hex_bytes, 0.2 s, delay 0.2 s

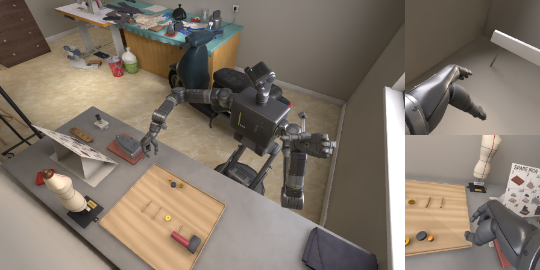R -263 933 689, 18 91 -38, -84 -6 -54, 15, tips 15 24 124, 16 64 125, 6 43 74, -10 40 66, -21 39 59. L 303 425 379, -81 -44 -39, -59 59 56, 96, tips 15 12 123, 21 -106 124, 4 -106 125, -13 -107 122, -28 -104 102. Base. Camera 1088, 2 74 67, 100 -3 0

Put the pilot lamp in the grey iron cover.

9207209AD79D8E9900E727F676782F7E98AF83580180781C7FC80081A7FF80081B800800800800800800000800800800800800800800800800800800800800800800800800800
